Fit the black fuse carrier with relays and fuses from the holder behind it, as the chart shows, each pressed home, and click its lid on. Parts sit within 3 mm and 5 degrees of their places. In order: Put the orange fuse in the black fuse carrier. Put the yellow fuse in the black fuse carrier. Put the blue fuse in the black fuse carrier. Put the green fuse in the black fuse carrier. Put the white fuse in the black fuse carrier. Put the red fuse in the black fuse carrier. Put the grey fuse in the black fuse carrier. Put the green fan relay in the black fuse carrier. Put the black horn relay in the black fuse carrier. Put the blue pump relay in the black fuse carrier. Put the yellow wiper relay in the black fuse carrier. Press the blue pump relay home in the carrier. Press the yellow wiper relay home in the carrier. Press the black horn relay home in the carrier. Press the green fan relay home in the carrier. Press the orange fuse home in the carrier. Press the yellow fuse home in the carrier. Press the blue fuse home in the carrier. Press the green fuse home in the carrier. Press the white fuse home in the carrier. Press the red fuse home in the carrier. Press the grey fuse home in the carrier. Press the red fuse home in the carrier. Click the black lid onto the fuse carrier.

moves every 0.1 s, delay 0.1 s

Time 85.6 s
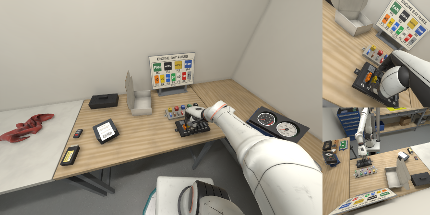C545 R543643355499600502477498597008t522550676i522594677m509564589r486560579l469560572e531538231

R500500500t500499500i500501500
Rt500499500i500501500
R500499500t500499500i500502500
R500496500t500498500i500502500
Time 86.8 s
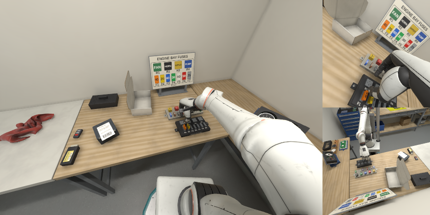C545 R530635369500600499477501597021t521537677i522598678m509561602r486557588l469557580e538535243

R468509535m499500503l501499503
R473517530r500500503
R485521516m500501503r500500503l500500502
R495519505r500500503
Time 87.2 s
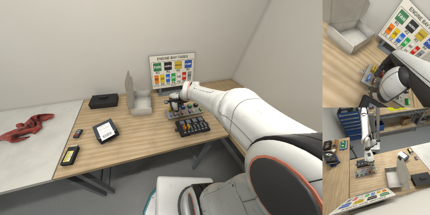C545 R517640383501600499477501597021t521537677i522597678m509561604r486557591l470555584e539534258

R500512499m500501501
hold
hold
R501499499500500500500
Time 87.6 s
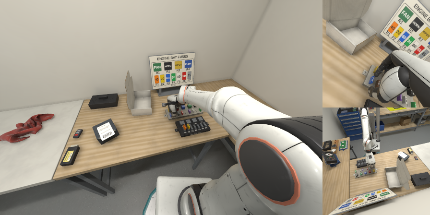C545 R516644383500600500477500597022t521537677i522597678m509562605r486557593l469555585e538534259

hold
hold
R499507504500501500500
R497513508
